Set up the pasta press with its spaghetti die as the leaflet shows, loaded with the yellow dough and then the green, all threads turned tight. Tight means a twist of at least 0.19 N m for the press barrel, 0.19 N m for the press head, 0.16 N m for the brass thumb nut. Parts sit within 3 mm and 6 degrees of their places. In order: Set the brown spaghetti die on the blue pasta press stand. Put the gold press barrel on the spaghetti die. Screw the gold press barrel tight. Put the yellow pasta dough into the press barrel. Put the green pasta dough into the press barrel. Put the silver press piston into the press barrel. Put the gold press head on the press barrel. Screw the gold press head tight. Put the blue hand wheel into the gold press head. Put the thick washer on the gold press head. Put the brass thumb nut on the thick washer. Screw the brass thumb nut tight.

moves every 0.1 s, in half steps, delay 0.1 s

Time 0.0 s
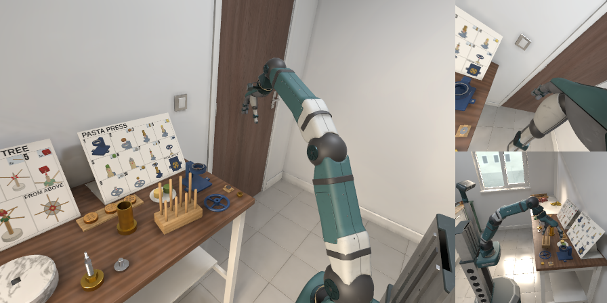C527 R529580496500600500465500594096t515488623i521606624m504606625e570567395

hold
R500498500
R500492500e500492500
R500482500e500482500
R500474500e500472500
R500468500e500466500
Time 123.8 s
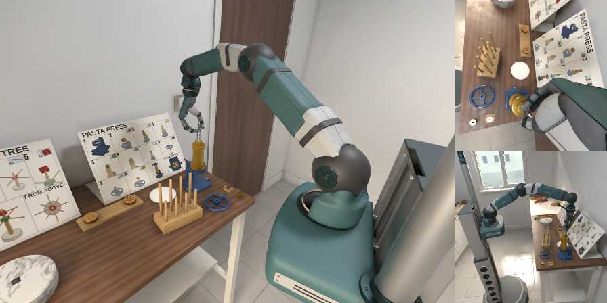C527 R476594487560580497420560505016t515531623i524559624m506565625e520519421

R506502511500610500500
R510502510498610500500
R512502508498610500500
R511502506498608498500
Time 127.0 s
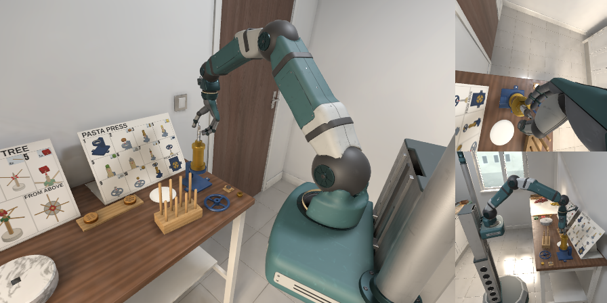C527 R477595487443580482576560523034t515522624i524571625m507571625e531505416

R492500510500394502500
R492500508500390500500t500501500
R491500504500390500500i499500500
R490500502500390502500
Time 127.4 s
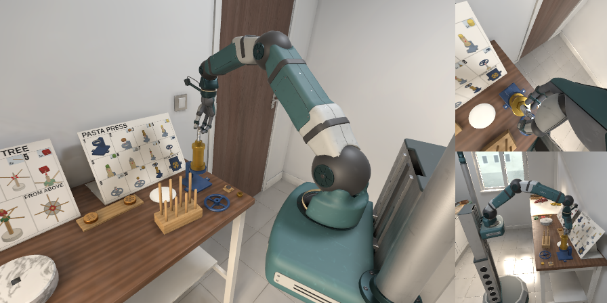C527 R477595488472580446537560570033t515523625i524571625m507571625e529511420

R488500501500388502500
R487500499500384500500
R489500496500384500500
R490500494500384500500
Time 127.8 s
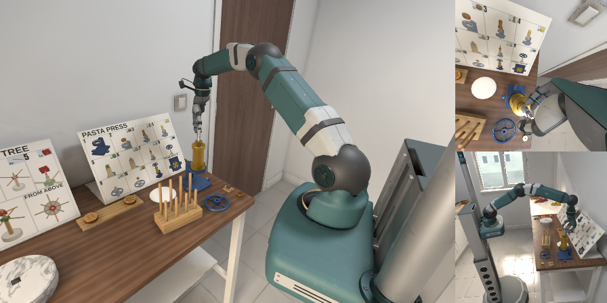C527 R476595488521580443473561575033t515523625i523571625m507571625e525518424

R492500492500384500500
R494500489500384500500
R495500489500384500500
R497500488500384500500
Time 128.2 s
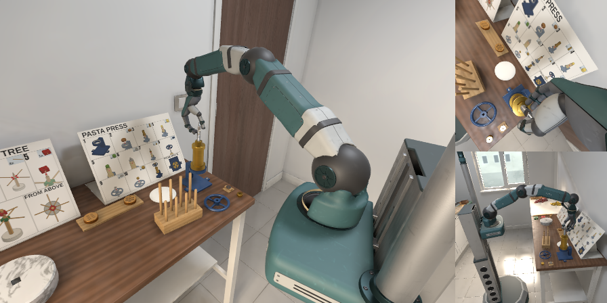C527 R476595487556580478426560530033t515523625i523571625m507571625e521521423

R499500488500384500500
R504500489500386500500
R506498489500386500500
R506498490500388500500
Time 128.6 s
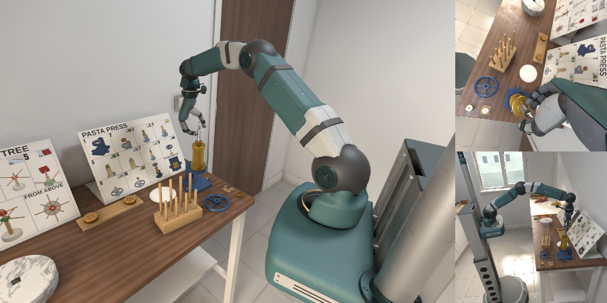C527 R476595487554580527428560465033t515523625i523571625m507571625e520516419

R507500492500396500500
R505500495500434498500
hold
R500500502500496500500
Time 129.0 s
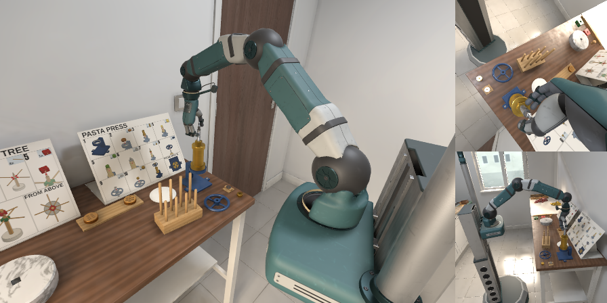C527 R476595486529580553461560430033t515523625i523571625m507571625e522510415

R500500502500500500500
R502500500
hold
hold
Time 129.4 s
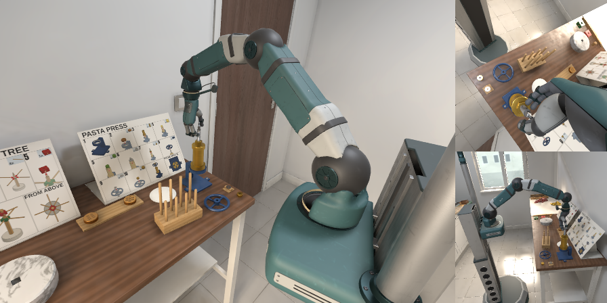C527 R476595486529580553461560430033t515523625i523571625m507571625e522510415

R500500502
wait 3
Rt500505500i500495500m500495500
hold
Rt500505500i500495500m500495500
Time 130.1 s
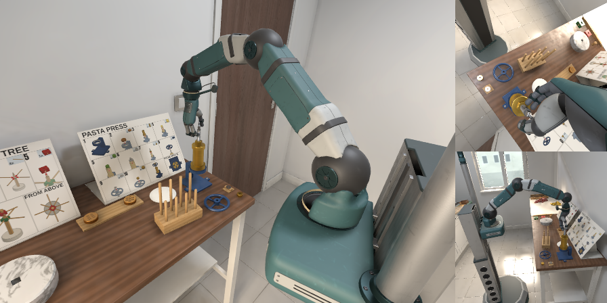C527 R476595487529580553461560430031t515524625i523570625m507570625e522510415

R500500500500502500500t500505500i500495500m500495500
Rt499500500i500495500m500495500
Rt500499500i500495500m500499500
R500502502500502500500i500495500
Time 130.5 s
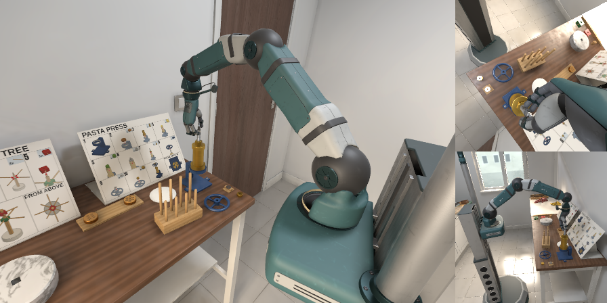C527 R476595487530580552461560431021t515528625i524563626m507565626e522510415

R500502502500506500500t500505499i500499499m500497499
R500500502500514500500t501512497i499496498m500494498
R498500502500526500500t501518495i499493497m499491497
R495502505500558500500m499490496
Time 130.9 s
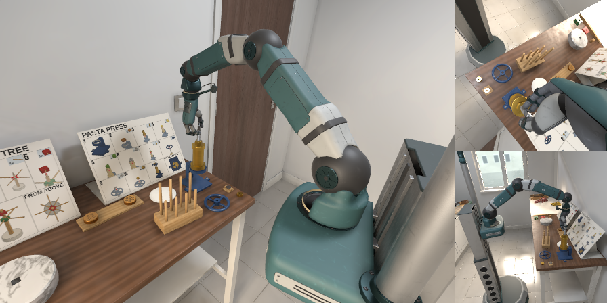C527 R476595487532580551457560433019t515528624i524561625m507565626e522511415

R494502510500590500500t501516495i499493498m499488495
R492502512500608500500
R495502513502614502500m500487495
R499502515502614502500
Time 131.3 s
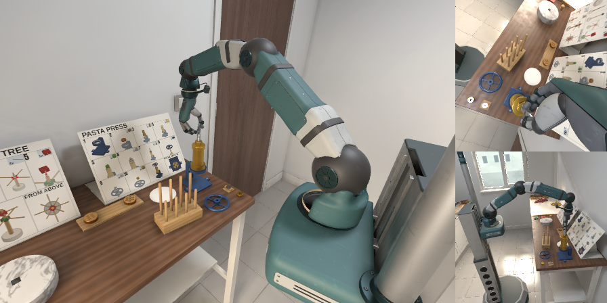C527 R476595487555580525428560466016t515531623i524559625m506566626e520516419

R501502514500614500500
R503502514500614500500m499488496
R507502513500616500500
R509502512498616500500t502515496m499487495
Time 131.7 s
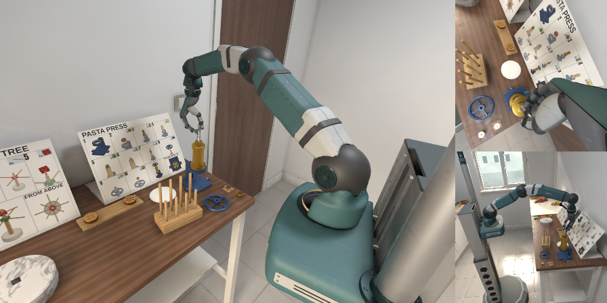C527 R476595487555580478426560530016t515531623i524558625m507566625e521521423

R512502510498616498500
R514502507498614498500
R515502505498614498500
R515502503498612498500
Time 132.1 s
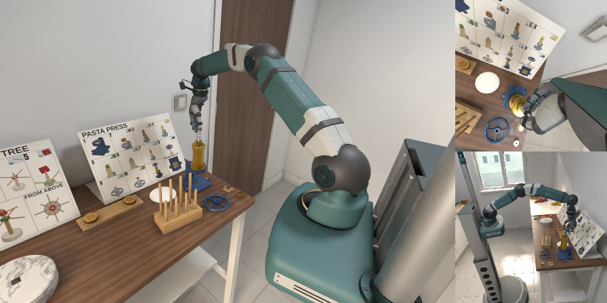C527 R476595488520581444472559576016t515531623i524558624m507566625e525518424

R514502499496612499500
R514502497496610499500
R513502493496608499500
R512500491498608498500
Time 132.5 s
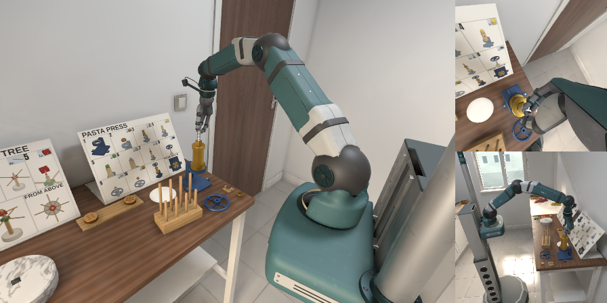C527 R476595488473580447535560572016t515531623i524558624m507566625e529511421

R510502490498606498500
R508502488496604499500
R505500487498604498500
R501500487498602498500
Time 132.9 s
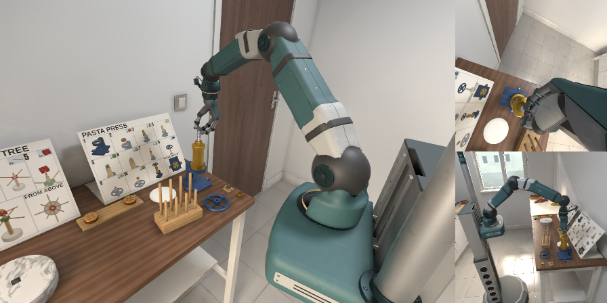C527 R477595488443580481575560527016t515530624i524558624m507566625e531505416

R499500488498600500500
R497500486500600500500
R495500489500594500500
R496500493500560500500
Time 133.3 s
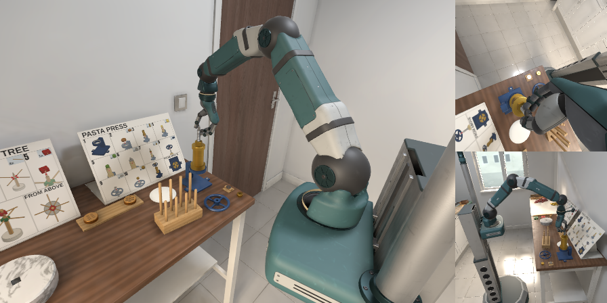C527 R477595487445580524573560468016t515531623i524558624m507566625e530503413

hold
R500500498502504502500
hold
hold
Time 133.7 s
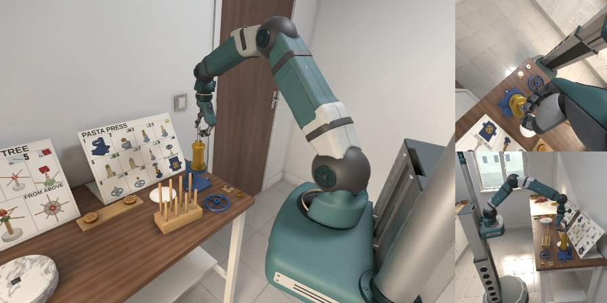C527 R477595487454581537563559449016t514531623i524558624m507565625e529503412

R500500498502496502500t503512497i499497499m499490496
R500500500502486502500t501504499i500499500m500497499
R500500502502452502500t500499500i500501500m500501500
R503500505502418502500t500497500i500503500m500504500
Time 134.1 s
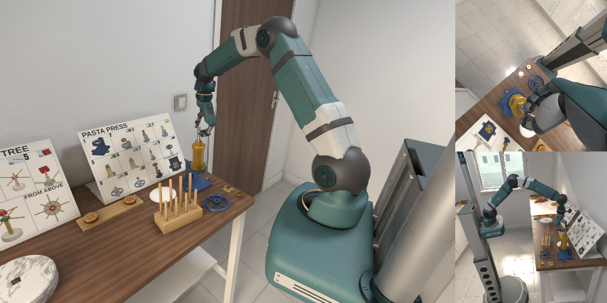C527 R477595487453581535564559451016t515530624i524558625m506565625e529503412

R502500510502398502500t499496500i500505500m500506500
R501500512502394502500t499494500i500511500
R498500511502392502500t500494500i500512500
R496500511500392502500t500498500i500507500
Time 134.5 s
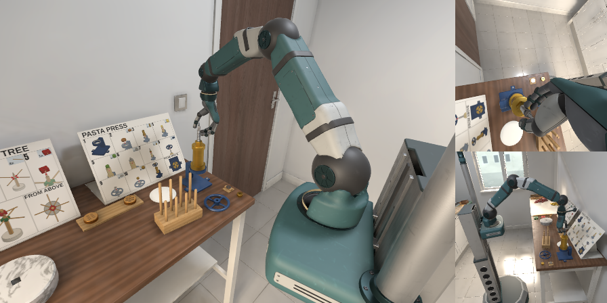C527 R477595487440580499580560501027t515525624i524565625m506570625e531504415

R494500510500392500500i500501501
R494500510500392500500t500501501i500499501
R492500508500390502500
R491500506500390502500
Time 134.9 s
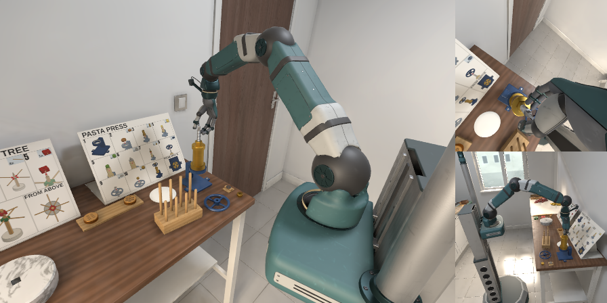C527 R477595488458580456556560557033t515523624i524571625m506571625e530509419

R488500503500388502500
R488500501500386500500
R487500499500384500500
R489500496500384500500
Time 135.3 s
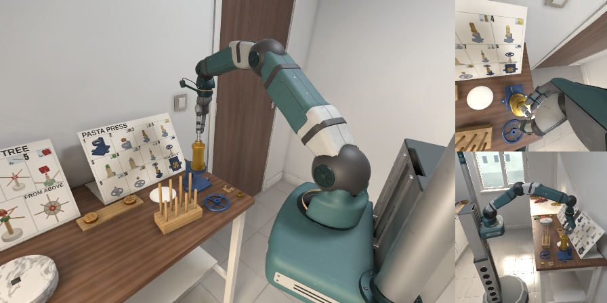C527 R476595488503580440496560580033t515523625i524571626m506571625e526517423

R490500492500384500500
R492500490500384500500
R494500489500384500500
R495500489500382500500
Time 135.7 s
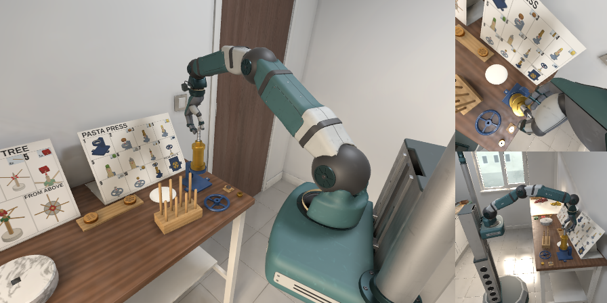C527 R476595487547580462438560550033t515523625i524571626m506571625e522521424

R499500488500382500500
R501500487500382500500
R504498489500384500500
R504498491500392500500
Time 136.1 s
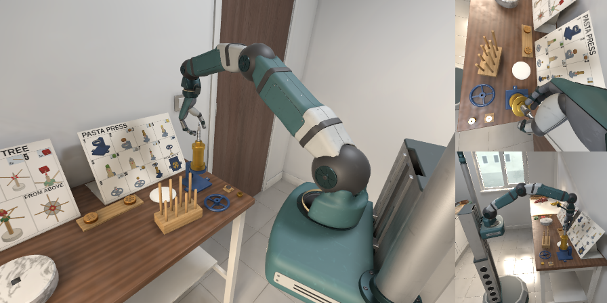C527 R476595487559580511421560485033t515523625i524571626m506571625e520518420

R503500493500432500500
hold
hold
hold
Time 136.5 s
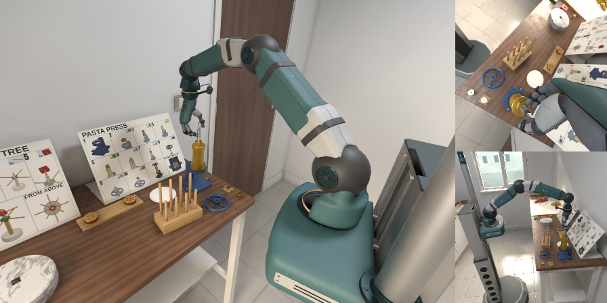C527 R476595487546580539439560449033t515523625i524571626m506571625e521513417

Rt500506500i500494500m500495500
hold
Rt500506500i500494500m500495500
Rt500501500i500494500m500495500
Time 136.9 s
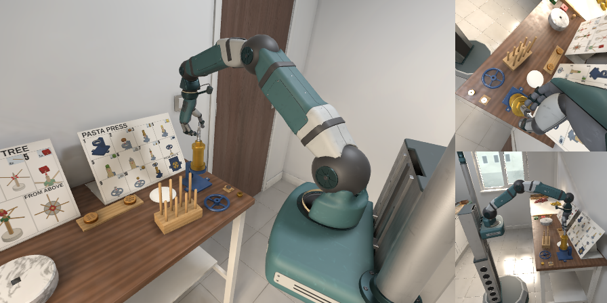C527 R476595487546580539438560449025t515527625i524566626m506567625e521513417

Ri500494500m500495500
R500500500500502500500i500493500m500500499
Rt501507498i499498499m500498499
R500500502500506500500t501515496i499496498m500495498
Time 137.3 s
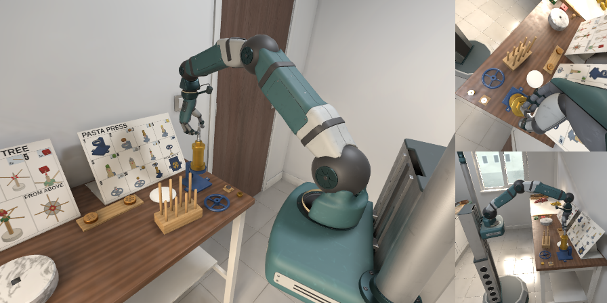C527 R476595487546580538438560449021t515526625i524561626m506565626e521513417

R498500502500514500500t501516496i498495497m500493498
R498500502500528500500i499493497m500492497
R497500507500560500500t501514496m499490496
R496502509500592500500t502516496i499492498m499489496
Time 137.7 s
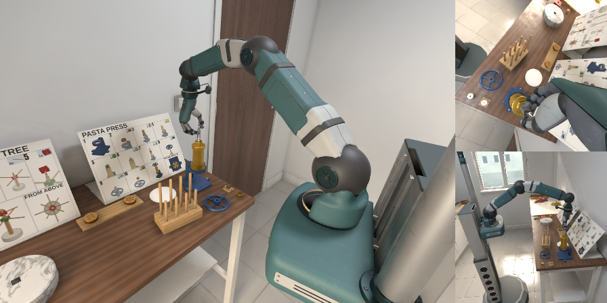C527 R476595487550580533433560456017t515530624i524560625m507566625e521514418

R497502513500610500500t502516495i498493498m499488496
R499502515500614500500
R503502514500616500500
R505502513500616500500
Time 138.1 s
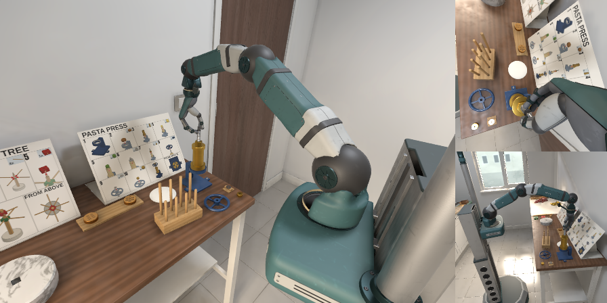C527 R476595487559580491421560513016t515531623i524559625m506566625e520520422

R509502512498616500500
R510502510498614498500
R512502508498614498500
R513502505498614498500
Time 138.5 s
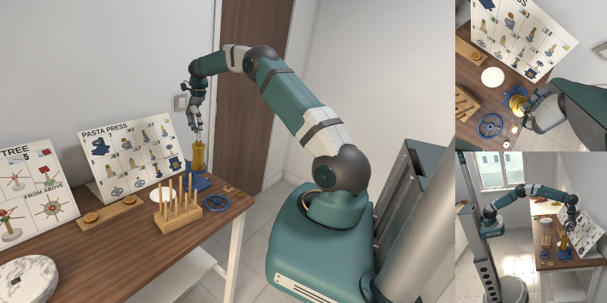C527 R476595488532581450456559568015t515532623i524559625m506566625e524519424

R515502503498612498500
R514502499496612499500
R514502497496610499500
R513502495496610499500
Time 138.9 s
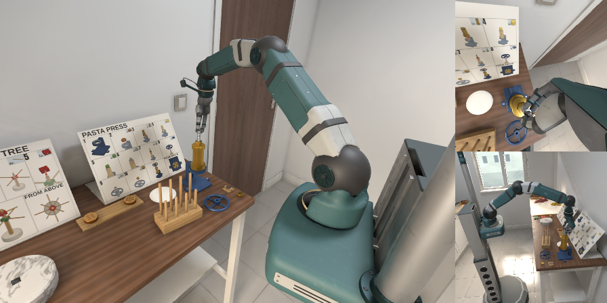C527 R476595488484581443519559578015t515532623i524559625m506566625e528513422

R510500492496608499500
R510500490496606499500
R508502488496606499500
R505502487498606498500
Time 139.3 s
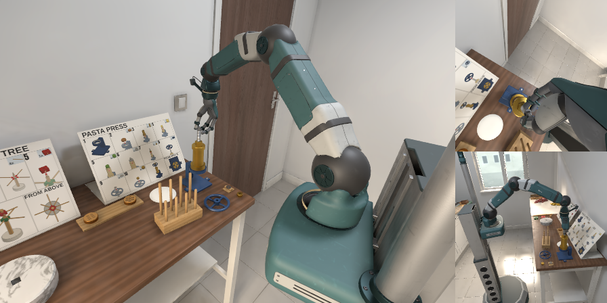C527 R477595488448580470568560542016t515531623i524559625m506566625e531506417

R501502487498604498500
R499502486498602500500
R497500486500602500500
R495500489500594500500
